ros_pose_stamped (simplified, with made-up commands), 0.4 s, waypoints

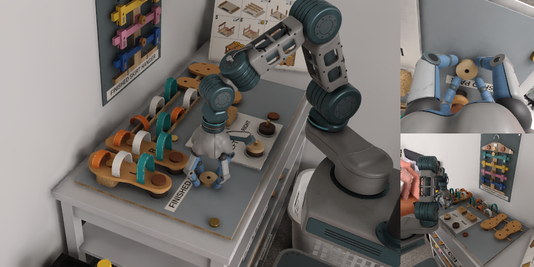R 424 183 29, 0 0 -100, 43 90 0, 62, tips 0 -41 158, 34 0 159, 0 40 157, -34 0 159. Base. Camera 37 1078 876, 34 -73 -59, -88 -47 6
pose: {position: {x: 0.4239, y: 0.1829, z: 0.0295}, orientation: {x: -0.221, y: -0.975, z: -0.001, w: 0.001}}
gripper: {position: 0.0618}
thumb: {thumb_x: 0.0000, thumb_y: -0.0405, thumb_z: 0.1577}
index: {index_x: 0.0339, index_y: 0.0000, index_z: 0.1591}
middle: {middle_x: 0.0000, middle_y: 0.0403, middle_z: 0.1574}
ring: {ring_x: -0.0342, ring_y: 0.0000, ring_z: 0.1590}
base: {forward: 0.0000, left: 0.0000, turn_left: 0.000}

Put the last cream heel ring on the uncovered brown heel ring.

pose: {position: {x: 0.4236, y: 0.1830, z: 0.0298}, orientation: {x: -0.221, y: -0.975, z: 0.002, w: -0.001}}
thumb: {thumb_x: 0.0000, thumb_y: -0.0401, thumb_z: 0.1576}
index: {index_x: 0.0286, index_y: 0.0000, index_z: 0.1613}
middle: {middle_x: 0.0000, middle_y: 0.0403, middle_z: 0.1573}
ring: {ring_x: -0.0291, ring_y: 0.0000, ring_z: 0.1611}
base: {forward: 0.0002, left: 0.0000, turn_left: 0.001}
